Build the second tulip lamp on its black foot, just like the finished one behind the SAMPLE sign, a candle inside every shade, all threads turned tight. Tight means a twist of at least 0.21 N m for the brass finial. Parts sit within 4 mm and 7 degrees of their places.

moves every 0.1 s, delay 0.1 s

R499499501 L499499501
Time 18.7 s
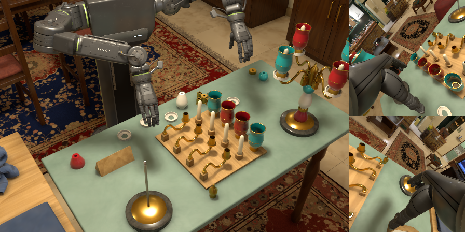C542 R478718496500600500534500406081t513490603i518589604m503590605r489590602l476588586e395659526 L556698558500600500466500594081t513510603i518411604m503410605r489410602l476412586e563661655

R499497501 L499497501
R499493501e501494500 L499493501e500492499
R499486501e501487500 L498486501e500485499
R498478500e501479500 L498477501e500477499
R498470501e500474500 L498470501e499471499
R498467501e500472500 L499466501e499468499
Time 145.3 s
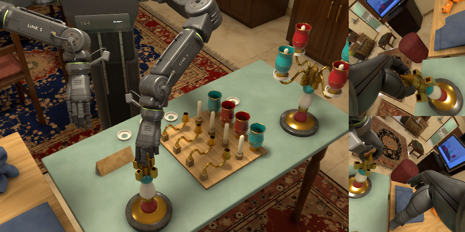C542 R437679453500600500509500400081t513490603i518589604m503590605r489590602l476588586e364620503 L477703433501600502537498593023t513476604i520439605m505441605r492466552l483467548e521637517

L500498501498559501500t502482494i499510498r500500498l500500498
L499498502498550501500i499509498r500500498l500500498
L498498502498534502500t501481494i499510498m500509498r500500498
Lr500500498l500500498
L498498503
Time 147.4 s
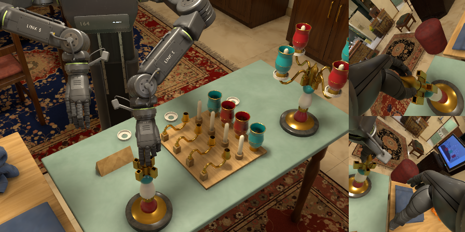C542 R436679453500600500509500400081t513490603i518589604m503590605r489590602l476588586e363620503 L476703433500600500493500600025t513479605i520441605m505442605r492466555l482467550e517632515

L501499501500557500500t502479493i499510497m500511496r500500498l501500498
L501498500499559501500i499511497r500500498l501500498
L500498500498559501500t500481493r500500498
L500498501498554502500t500485495i499508498m500508497
L500499501498524502500t500495499i499502500m500502500r500500501e492516496
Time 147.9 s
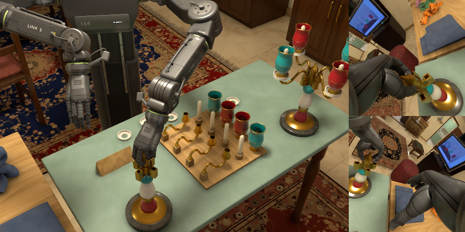C542 R436679453500600500509500400081t513490603i518589604m503590605r489590602l476588586e363620503 L477703433501600501564498577023t514477604i521441605m505442605r492466551l483467547e520645516

L499499502499490501500t499500500i500499500m500499500l500500501
L499498502500462500500t499501500i500498500m500498500
L499498503500448500500t499501500i500498500m500497500
L499499502499443501500t500501500i500498500
L498499502499442501500t499500500i499500500m500503500r499500503l500500503
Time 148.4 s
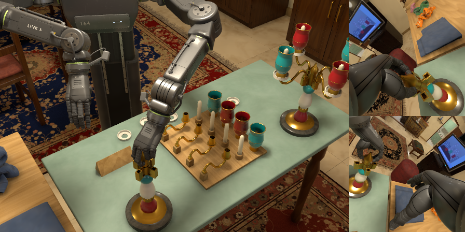C542 R436679453500600500509500400081t513490603i518589604m503590605r489590602l476588586e363620503 L477703433501600501537499593028t513480604i521438605m505439605r492466553l483467547e521636517

L498499501499441501500t500495499i499502500m500503499
L498498501498447500500t501487497i499507499m500506498r499500500l499500500e474493489
L499498501498476500500t502480494i499510498m500509497r500500497l500500498
L500498501499511500500t503479494i499509498m500509497
L500498501500538500500t504479493i499509498m500509497r500500498l501499498
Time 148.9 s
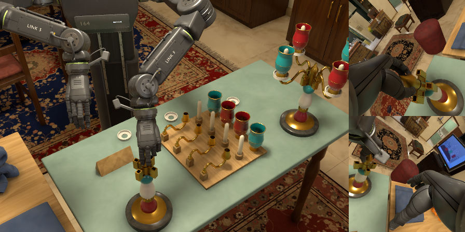C542 R436679453500600500509500400081t513490603i518589604m503590605r489590602l476588586e364620503 L477703433500600500484500599023t511478604i520441605m505442605r491466553l482467548e516632515

L500498501500552500500r500500498l501499498
L500498500499557500500r500500498
L500498500499558501500r500500498l500500498
L499498501498559501500
L499498501498553501500t501485496i499508499m500507498r500500498
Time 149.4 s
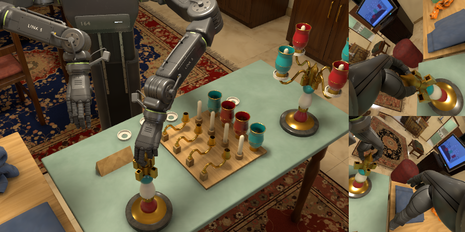C542 R437679453500600500509500400081t513490603i518589604m503590605r489590602l476588586e363620503 L477703433501600502551498586023t513477604i520440605m505442605r492466550l482466545e521642517

L498498502498524501500t500495499i500503500m500502500r500499500e492515496
L498498502499490501500t499500500i500499500m500499500r500500501l500500501
L498498503500462500500t500501500m500498500
L499498503500448500500t500501500i500498500m500498500e500459501
L498499503499443500500t501501500i500497500m500498500
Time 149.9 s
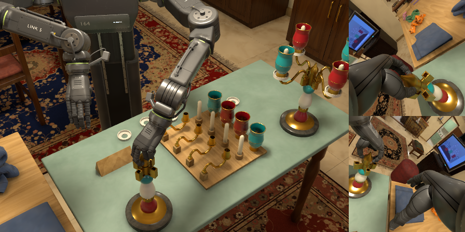C542 R436679453500600500509500400081t513490603i518589604m503590605r489590602l476588586e363620503 L477703433501600501558499582027t512479605i520439605m505441605r492466550l482466546e522640517

L499499502499442500500t500499500i500503500m500503500r500500505l501501504
L499499501499441500500i500506500m500505500
L499498500498447500500t500499500m500501500e474493489
L500498501498476499500t501495499i500502499m500502499l500500501
L500498501499511499500t502487497i499504499m500505498r500500499l500499499
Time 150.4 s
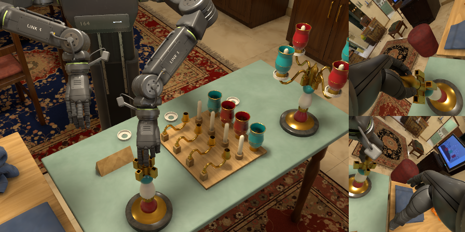C542 R436679453500600500509500400081t513490603i518589604m503590605r489590602l476588586e363620503 L476703433500600500483500599026t512480605i520442606m505441606r492466555l482467550e514631514

L501499502500539500500t503480494i499506498m500509497r500500497l500500498
L501499501500552500500t502484496i499506499m500507498
L501499501499557501500t501485495i499507498l501500498
L501499500498558500500t501483495i499509498m500509497r500500498l501499498
L500498500498559501500t501481494r500500498
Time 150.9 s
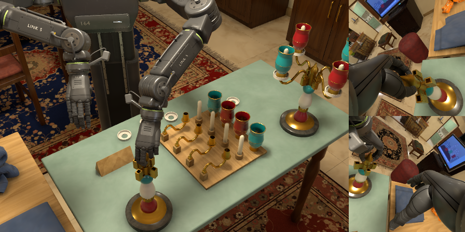C542 R436679453500600500509500400081t513490603i518589604m503590605r489590602l476588586e363620503 L477703433501600502537498593023t513477604i520441605m505441605r492466552l483467547e521639517

L500498501499554501500t500485495i499507498m500507497l500500499
L500499501499524502500t499495499i499502500m500502500r500500501l500501500
L499499502499490502500t499500500i500499500m500499500l500501501e502491500
L499498502499461501500t499501500i500498500m500498500l500500501
L499499503500448500500t499501500i500498500m500497500
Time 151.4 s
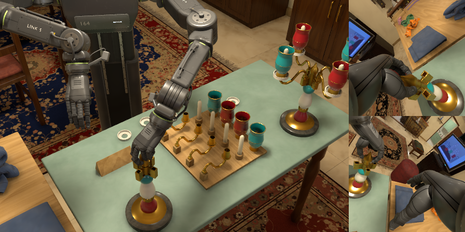C542 R436679453500600500509500400081t513490603i518589604m503590605r489590602l476588586e363620503 L477703432501600500569500573026t514479605i520440605m505441605r492466552l482467547e521643517

L498499503500443501500t500501500i500498500m500497500
L498499502499442501500t500499500i499503500m500503500r500500503l500500503
L499498501499441500500t500496499i499503499m500502499
L499498501498447500500t500487497i499506499m500506498r500500501l500500501
L500498501498476499500t502480494i499509498m500508497r500500498l500500498
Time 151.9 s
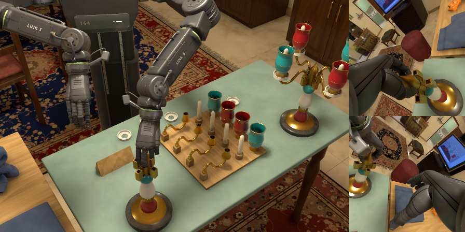C542 R436679453500600500509500400081t513490603i518589604m503590605r489590602l476588586e364620503 L477703433500600501499499600026t512479604i520440605m505441605r492466555l482467550e515630515

L500498501499510499500t503479493i499510498m499509497l501500498
L501498501500538499500t504479493r500500498l501500498
L501498501500552500500r500500498l501499498
L501498500499557501500r500500498l500500498
L500498500499559501500i499510497r500500498l500500498
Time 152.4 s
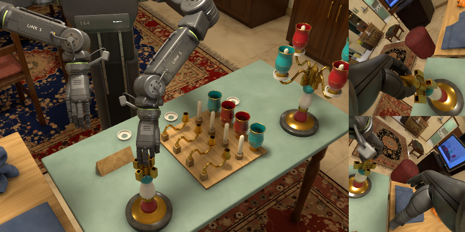C542 R436679453500600500509500400081t513490603i518589604m503590605r489590602l476588586e363620503 L477703433501600501521499598023t513477604i520441605m504442604r492466552l483467546e520635516

L500498500499559501500
L500498501499557501500t501480493r500500498l500500498
L499498501499542502500
L499498502499525502500
L499498502499511502500t499480494r499499499l500499499
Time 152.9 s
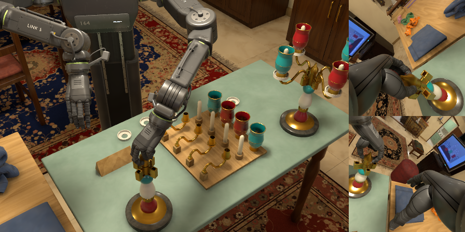C542 R436679453500600500509500400081t513490603i518589604m503590605r489590602l476588586e363620503 L477703432501600500580499560023t514477604i520441605m504442604r492467549l482467544e517648515

hold
hold
hold
L499498502r500499499l500499499
hold
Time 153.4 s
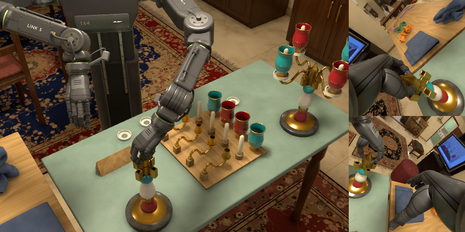C542 R436679453500600500509500400081t513490603i518589604m503590605r489590602l476588586e363620503 L477703433500600500583500556023t514477605i520441605m504442604r491466548l482466543e517648515

L499498502500497500500t499485495i499508498m501506498
L499498502500482500500t500495499i500503500m500502500l500500501e509489503
L499498502500465500500t500501500i500499500m500499500r500501501l500501501
L499498502500451500500i500498500
L499499503500445501500t501501500i500498500m500498500e500455501
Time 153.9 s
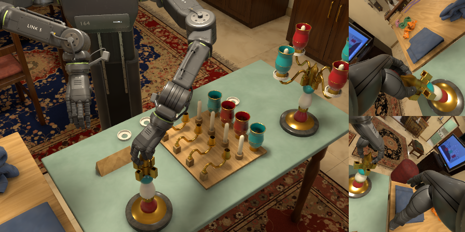C542 R436679453500600500509500400081t513490603i518589604m503590605r489590602l476588586e363620503 L477703432501600500569499572026t513479605i520440605m505441605r492466548l481465543e521643516

L498499503499443501500t501502500i500498500m500497500e490458498
L498499503499442501500t500499500i500502501m501502501r500500507l501501507e482469494
L499499502499441500500i500505500m501504500
L499499501499446500500t499499500r500500506
L500499501498476499500t500495499i499503499m500502499
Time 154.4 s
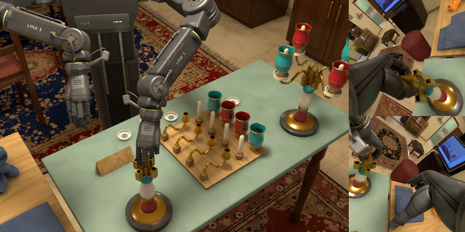C542 R436679453500600500509500400081t513490603i518589604m503590605r489590602l476588586e364620503 L477703433499600501499499600026t513479605i521440606m506440606r492466554l482467549e515631515

L500498501499511499500t501487497i499505499m499505498r500500499l500500499
L501499502499539499500t503479494i498508498m499509497r500500497l500500498
L501499502500552500500t503478493i499509498m499510497
L501499501499557500500i499511497m500511496r500500498l501500498
L501498500499558501500t501480493i499512497r500500498l501500498
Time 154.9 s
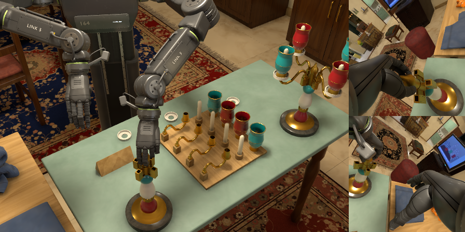C542 R436679453500600500509500400081t513490603i518589604m503590605r489590602l476588586e363620503 L477703433501600501522499598023t514476604i520440605m505441605r492466553l482467548e520635516

L501498500499559501500r500500498
L500498501499554502500t500485495i499509498m500508497
L500498501499525502500t499495499i499503500m500503500r500500501e491516496
L499498502499490502500t499500500i500499500m500499500l500500501
L499498502499461501500t499501500i500498500m500498500
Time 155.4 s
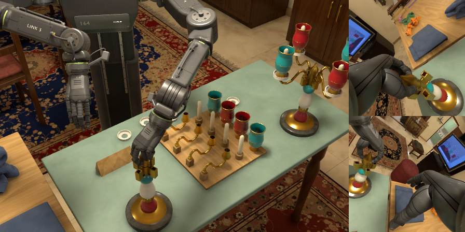C542 R436679453500600500509500400081t513490603i518589604m503590605r489590602l476588586e363620503 L477703433501600500575499566024t514478605i520441606m505441605r492466552l483467547e520645516

L499499503499448500500t500501500i500498500m500498500
L498499503499443501500t500502500i500498500m500497500
L498499502499442501500t499499500i499504500m500503500r500500503l500500503e481471493
L499499501499441501500t499495499i499504499m500503499
L499498500499447500500t500486497i499507499m500507498r500500501l500500501
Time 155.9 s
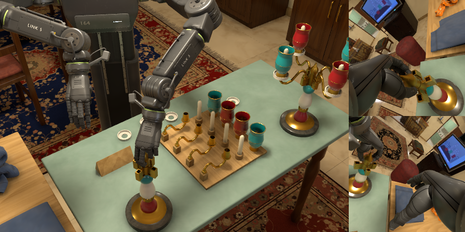C542 R436679453500600500509500400081t513490603i518589604m503590605r489590602l476588586e364620503 L477703433500600501515499599027t513479605i520439606m506440606r492466554l482467549e517631515

L500498501499476500500t502480494i499510498m499509497r500500497l500500498
L500498501499510500500t503478493i499510498m499509497r500500497l501500498
L501498501500538500500i499510497m500509497l501500498
L501498501500552500500r500500498l501500498
L501498501499557500500r500500498
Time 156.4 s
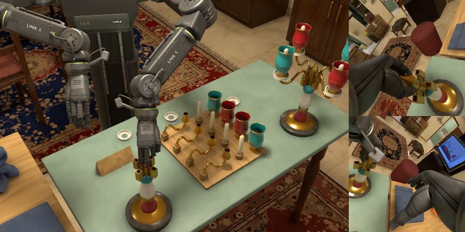C542 R436679453500600500509500400081t513490603i518589604m503590605r489590602l476588586e364620503 L477703433500600501507499600023t513477604i521441605m505442605r492466552l483467548e519633516

L500498501498559500500t502480493r500500498l500500498
L500498501498559501500
L499498501499553502500t501485495i498508498m500506498r500500498
L499498502499524502500t500495499i499503500m500502500r500499500e491516495
L499498502499489502500t499501500i500499500m500499500r500500501l500500501
